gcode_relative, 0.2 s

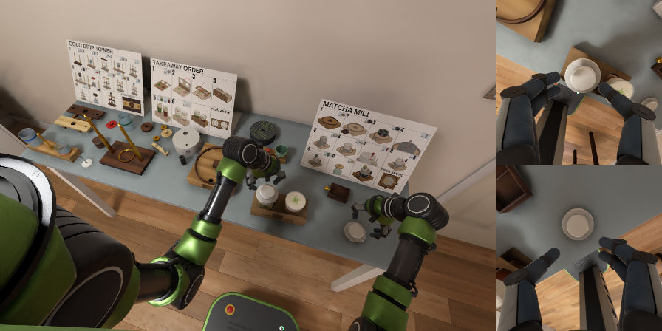R 497 -271 121, 0 0 -100, -50 -87 0, 58, tips 0 -38 146, 12 37 147, -12 37 146. L 514 88 186, 9 0 -100, 40 -91 4, 56, tips 0 38 145, 12 -36 146, -12 -35 146. Base. Camera 102 20 910, 53 16 -83, 29 -96 0

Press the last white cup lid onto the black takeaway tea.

T2 G91 G1 X5.0 Y21.5 Z11.1 A1.0 B-8.2 C-8.8 S57.7
T2 M100 (thumb) 0.0 1.1 1.0
T2 M100 (index) 0.0 -0.6 1.0
